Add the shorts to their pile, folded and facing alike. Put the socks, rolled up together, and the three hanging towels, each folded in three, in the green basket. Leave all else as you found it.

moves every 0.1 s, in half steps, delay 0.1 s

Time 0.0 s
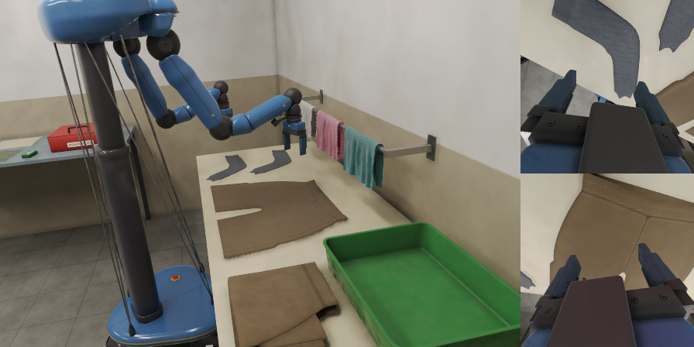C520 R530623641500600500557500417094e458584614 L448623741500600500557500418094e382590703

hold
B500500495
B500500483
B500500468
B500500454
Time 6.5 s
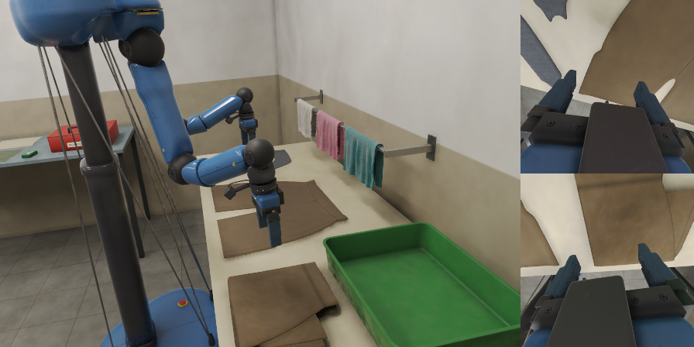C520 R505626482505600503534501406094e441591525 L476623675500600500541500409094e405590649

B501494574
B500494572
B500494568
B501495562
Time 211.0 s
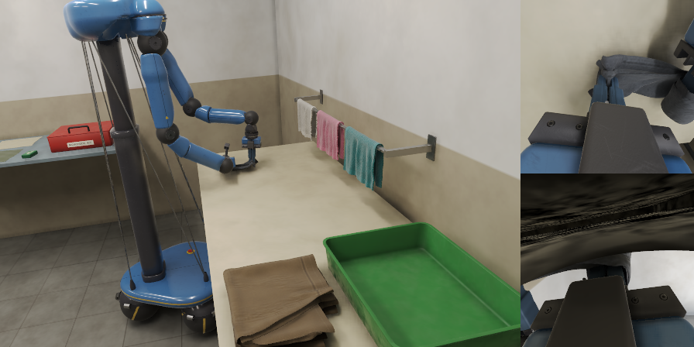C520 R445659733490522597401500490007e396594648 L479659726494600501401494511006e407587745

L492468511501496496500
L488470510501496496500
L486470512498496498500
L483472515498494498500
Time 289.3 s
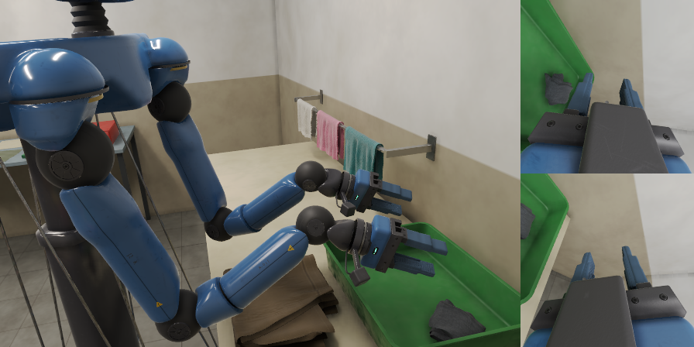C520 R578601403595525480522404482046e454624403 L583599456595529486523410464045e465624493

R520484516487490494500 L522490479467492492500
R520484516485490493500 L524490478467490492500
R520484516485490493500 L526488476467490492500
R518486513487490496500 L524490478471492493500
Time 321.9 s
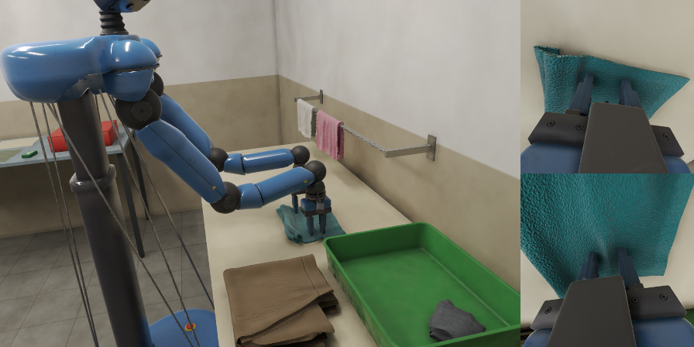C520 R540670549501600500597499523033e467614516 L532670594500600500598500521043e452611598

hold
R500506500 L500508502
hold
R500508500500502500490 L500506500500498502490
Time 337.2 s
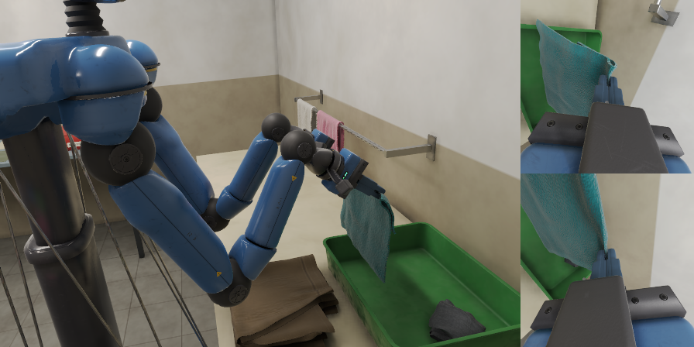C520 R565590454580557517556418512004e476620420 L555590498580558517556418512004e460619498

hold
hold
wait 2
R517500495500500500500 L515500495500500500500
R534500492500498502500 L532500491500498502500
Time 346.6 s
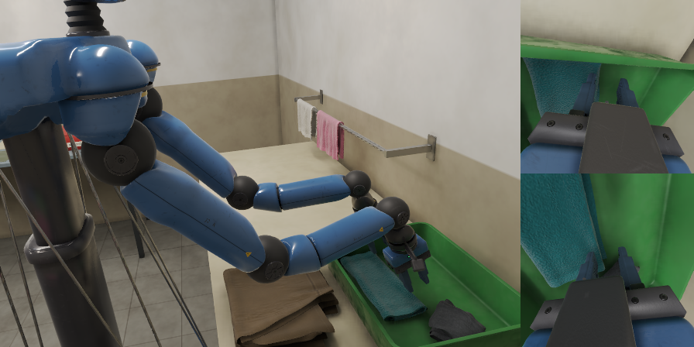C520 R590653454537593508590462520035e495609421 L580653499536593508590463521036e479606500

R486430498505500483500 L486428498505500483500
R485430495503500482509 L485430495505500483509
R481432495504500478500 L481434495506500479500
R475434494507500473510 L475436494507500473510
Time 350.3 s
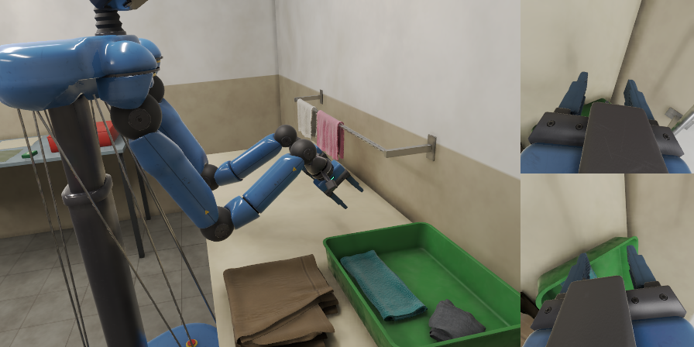C520 R564626531565574515572433517060e461620498 L554625575565575515573433517060e445618581

B501568501
B500567500
B500566500
B500565501
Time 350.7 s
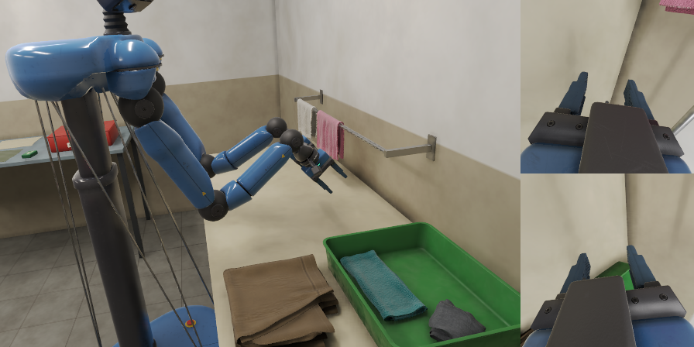C520 R558626561565574515572433517060e454620527 L548626605565575515573434517060e438618610

B501563501
B501561501
B500558500
B500554500
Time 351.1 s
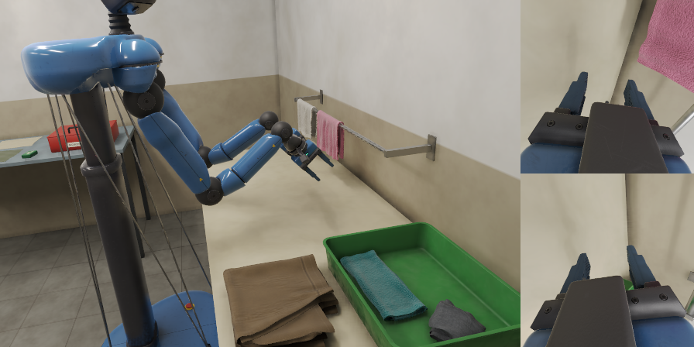C520 R552626588565574515572433517060e449620554 L542625633565575515573433518060e432618637

B501550501
B501546501
B500543500
B500538500
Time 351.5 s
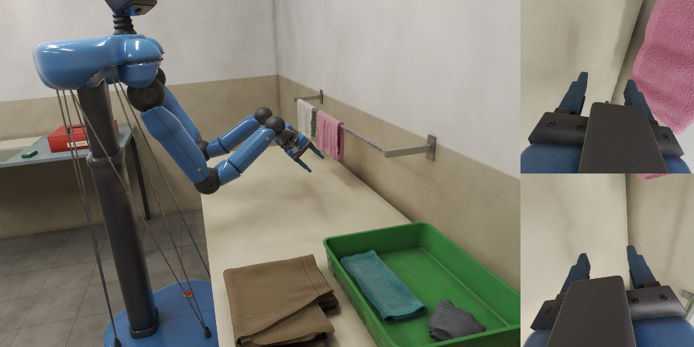C520 R547625610565574515572433517060e444620574 L537625654565575515573433518060e428618657

B500532501
B500527501
B500522500
B500517500
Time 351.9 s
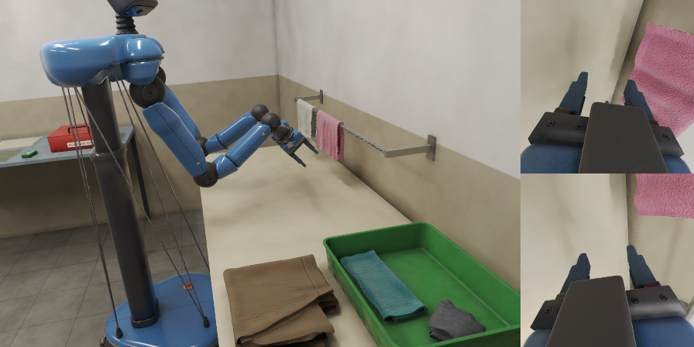C520 R544625624565574515572433517060e442620587 L534625668565575515572433518060e425618670

B500511500
hold
hold
hold
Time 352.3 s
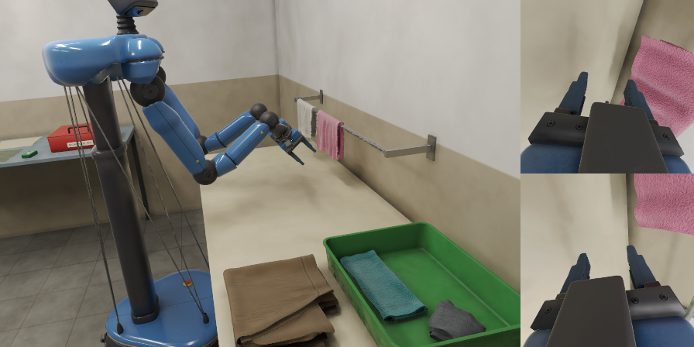C520 R543626628565574515572433517060e441620589 L533625672565575515572433518060e425618672

hold
hold
hold
hold
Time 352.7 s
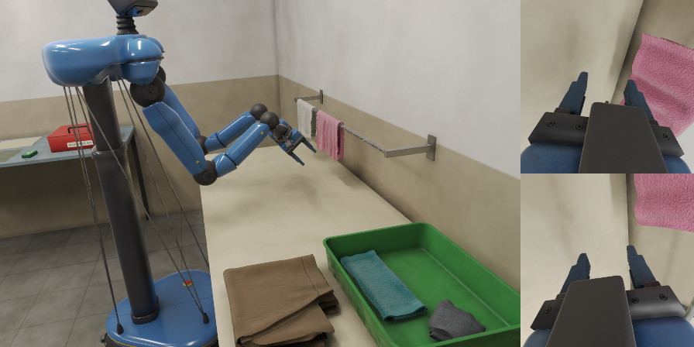C520 R543626627565574515572433517060e441620589 L533625671565575516573433518060e425618672

hold
hold
R506464503500502498506 L509464506500502498506
R512428510501502496512 L518428511501502496513
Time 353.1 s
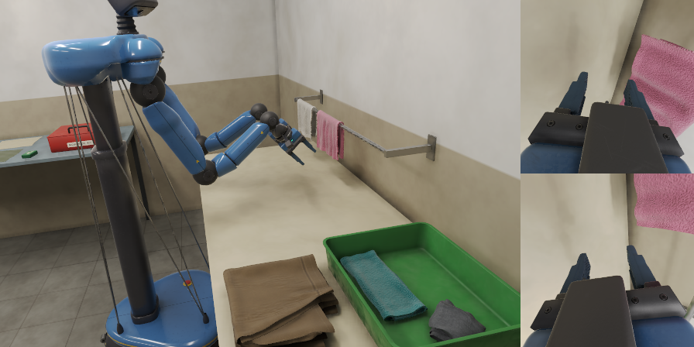C520 R543625627565574515572433517060e442619590 L533625672565575515573434517060e426617672

R519418518501502496500 L524420516501502496500
R525428519500504498519 L527430521500504498519
R529438521500504498500 L533438522501504496500
R530448524501502496507 L535448520501504496511
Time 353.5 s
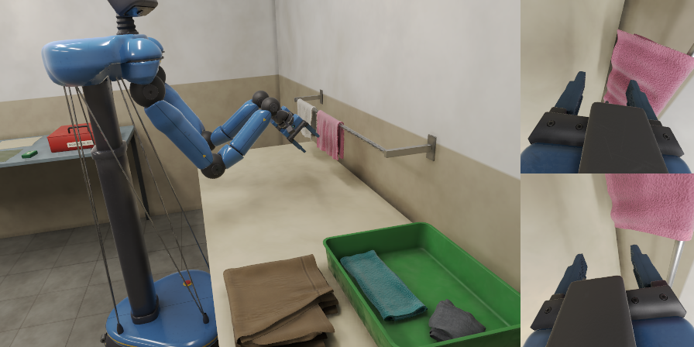C520 R548608631567573514571431515079e452613596 L539608675567573514571431515079e436611674

R532460524501502496500 L537460523503504496500
R534470524501504496504 L541470523501502496505
R542480526 L547480522500502498500
R550488525500500498504 L553488521500500500504
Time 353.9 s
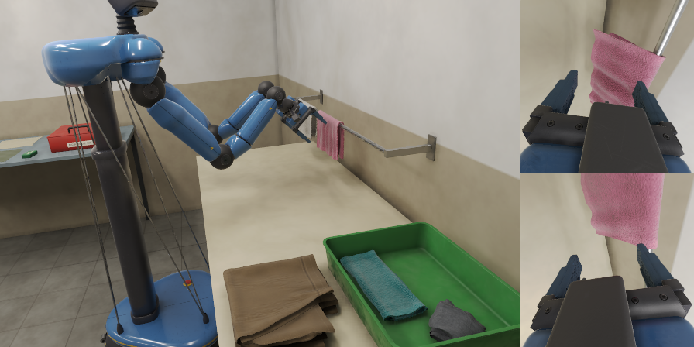C520 R556600636569571513570430513090e459606600 L548600680569571513570429513090e444605676

R561492521 L561492521
R566494518 L563496521
R543496509 L540498513
hold
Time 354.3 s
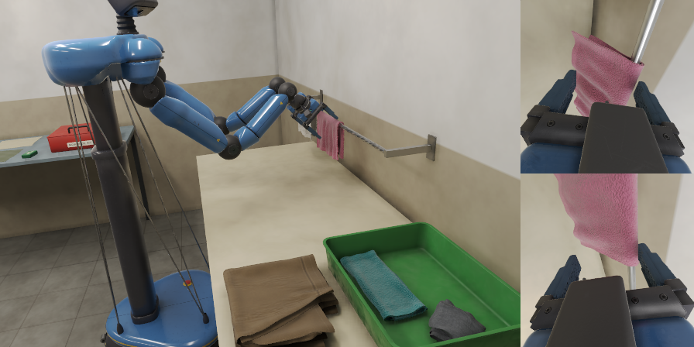C520 R569599640570571513569429513094e467598603 L561599685569571513570430514094e451597678

hold
hold
hold
hold
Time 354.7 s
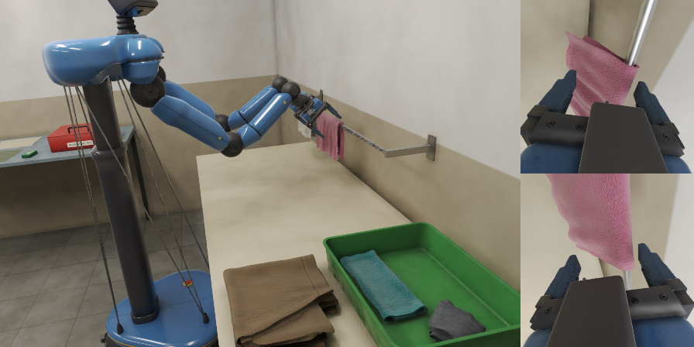C520 R569599640570570513569429513094e467599603 L561599685569571513570429513094e451597678

R504502503 L502502500
R504502503 L502502500
hold
hold
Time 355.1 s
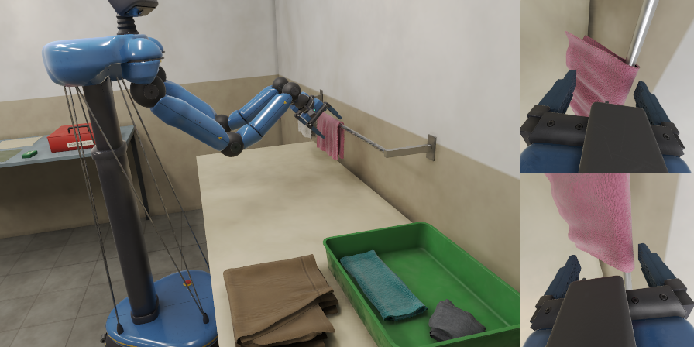C520 R570599641570571513569429513094e467598603 L561599685569571513570430513094e451597678

R512508502 L512510502
R526522504 L526522504
R530528505502498502500 L528526505500500498500
R528526505 L526524504
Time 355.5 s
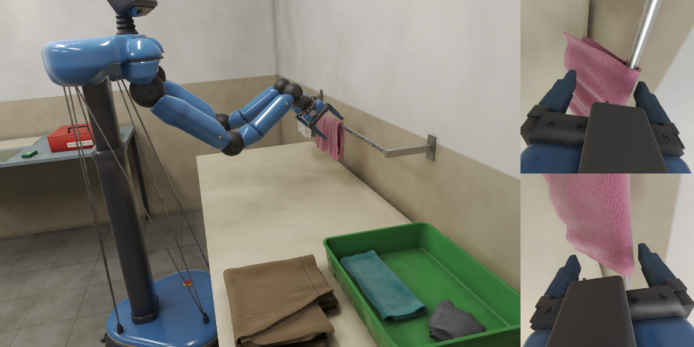C520 R573602641570571513569429513094e469597603 L565602685569571513570429513094e452595678

R524522504 L521522506
R520520503 L517518505
R516520503 L514518502
R516520503 L514518502
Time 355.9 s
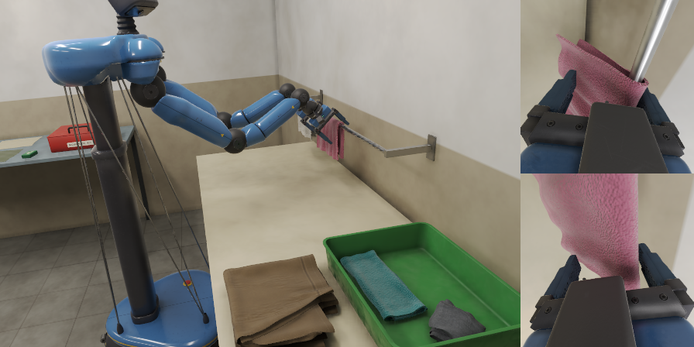C520 R579607642569571514570430513094e470594603 L570607686570570513569429513094e454594679

R518520503 L514516502
R516518503 L510514502
R506512501 L506508501
L500502500
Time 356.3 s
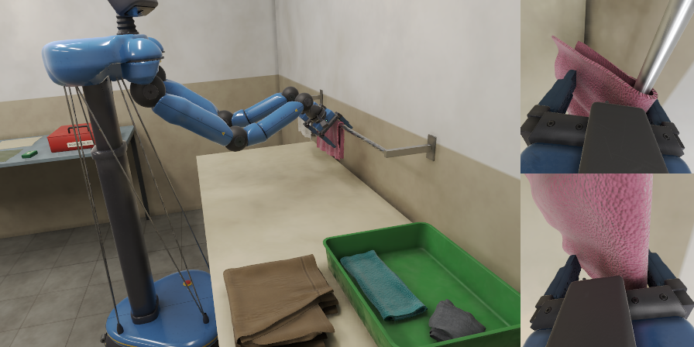C520 R582612643569571514570430513094e472593603 L572611687570570513569429513094e455592679

R498498500
hold
hold
hold
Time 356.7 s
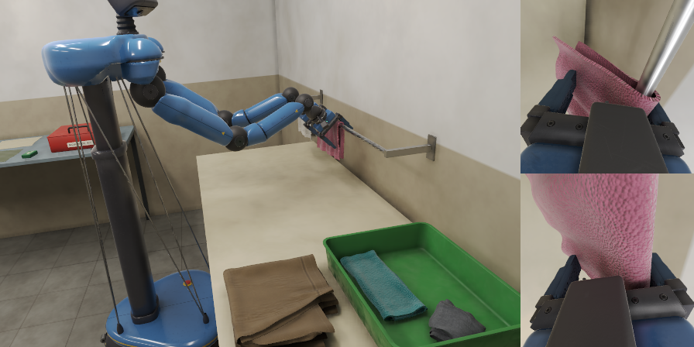C520 R582612643569571514570429513094e472593603 L572611687570570513569429513094e455593679

R500500500500500500497 L500500500500500500497
hold
hold
hold
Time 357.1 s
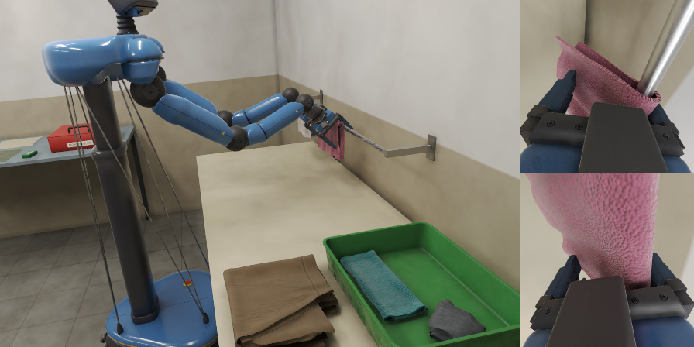C520 R582612643569571514570430513091e472593603 L572611687570570513569429513094e455593679

R498500500500500500497
L500500500500500500497
R500500500500500500497
L498500500500500500497
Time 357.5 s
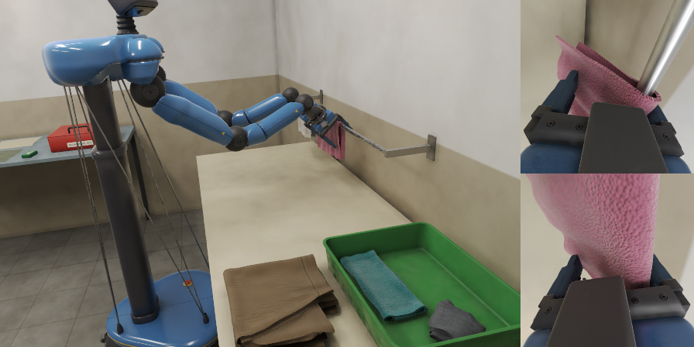C520 R582612643569571514570429513085e472593603 L572611687570570513569429513088e455592679

R498500500500500500497
L498500500500500500497
R498500500500500500497
L498502500500500500497
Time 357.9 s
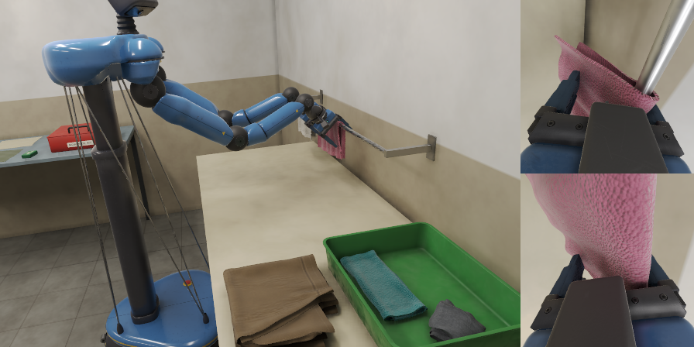C520 R582612643569571514570430513080e472593603 L573611687570570513569429513083e455592679

R496502499500500500497
L496502499500500500497
R496504499500500498497
L494504499500500500497
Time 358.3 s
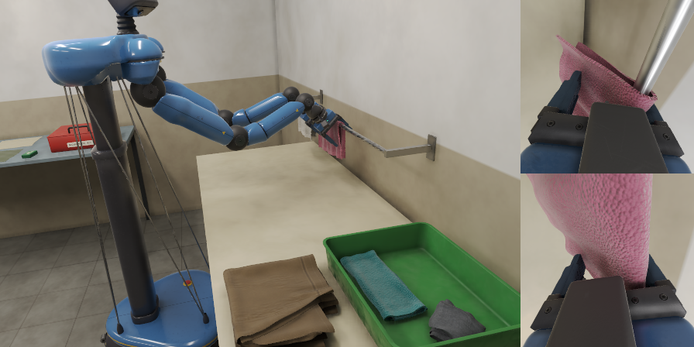C520 R583611643569571514570430513076e472593603 L573610687570571513569429513079e455592679

R496506499500500500497
L494506499502500500497
R494506499500500500497
L494506499500500500500
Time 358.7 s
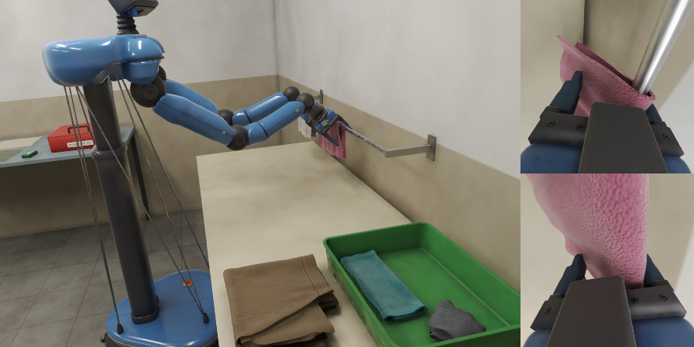C520 R583611643569571514570429513073e472592603 L573610687570571514569429513076e455591679

hold
L494506499500500500497
hold
L492508499500500500497
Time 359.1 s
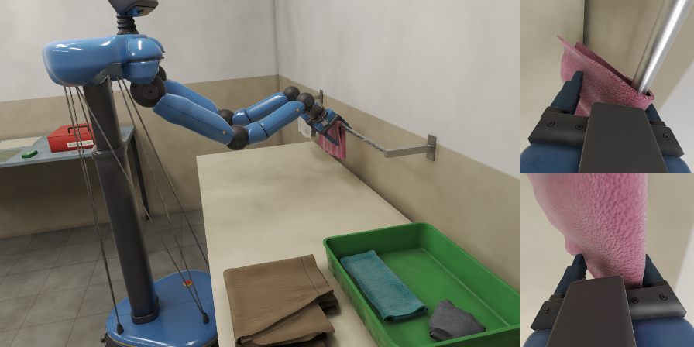C520 R583611643569571514570430513073e472592603 L573610687569571513570429513074e456591679

hold
hold
R492506499 L490508498
R490504498 L488506498
R486500498 L486502498
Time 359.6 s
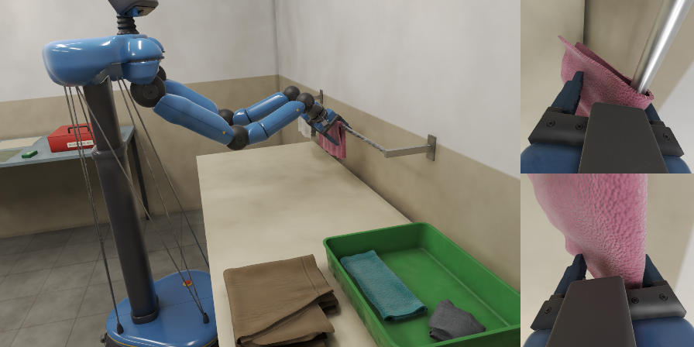C520 R583611643569571514570430513073e472592603 L573610687569571513570430513073e456591679

R482496497 L483498495500500498500
R480492497 L481496495
R478492496 L479494494
R476490496 L477492494
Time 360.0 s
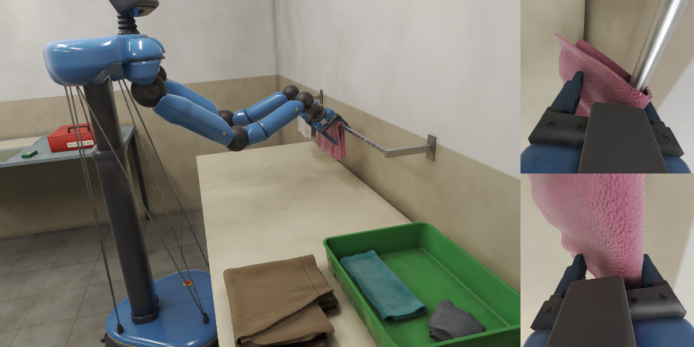C520 R581609643569571514570430513073e471594603 L572608687569571513570429513072e455593679

R476490498 L476492496
R478490498 L478494496
R478488496 L478492496
R478486496 L479490494
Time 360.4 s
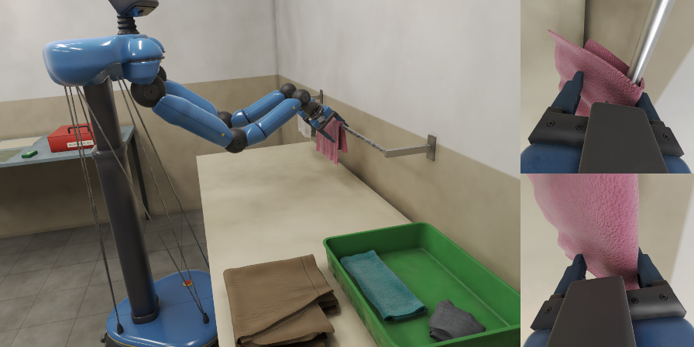C520 R578606642569571514570430513073e470595603 L569606686570570513569429513072e453594678

R480486499500500498497 L481490495
R484486499 L486490498500500500497
R490486498 L492490499
R494486499 L494488499
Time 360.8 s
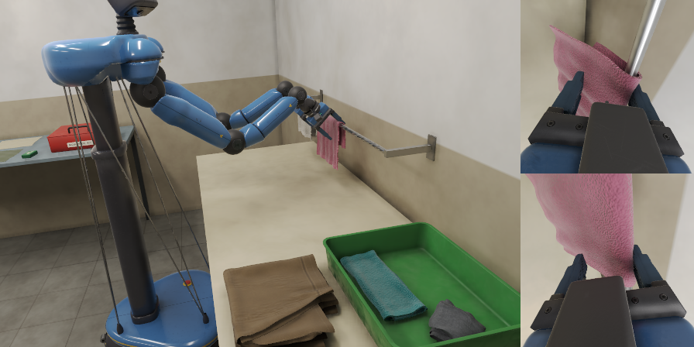C520 R575603642569570514569429513072e469596603 L566603686570570513569429513071e452595678

R496488499500500502497 L496488499
L498494500500500500497
R498498500500500500497
R498498500 L498498500500500500497
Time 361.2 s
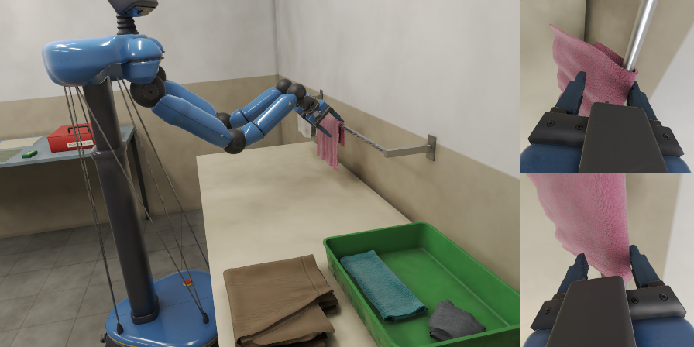C520 R575601641569571514570430513064e469596603 L566601686570570513569429513066e453595678

R500498500500500500497
L498500500500500500497
R498500500500500500497
L498502500500500500497
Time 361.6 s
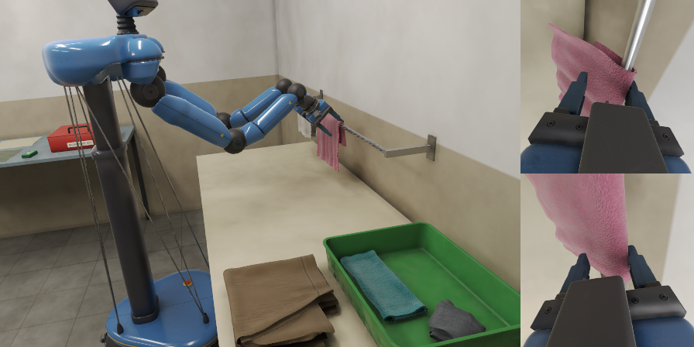C520 R575601641569571514570429513059e470595603 L566601686570570513569429513061e453595678

R496502499500500500497
L496502499500500502497
R496502499500500502497
L496504499500500502497
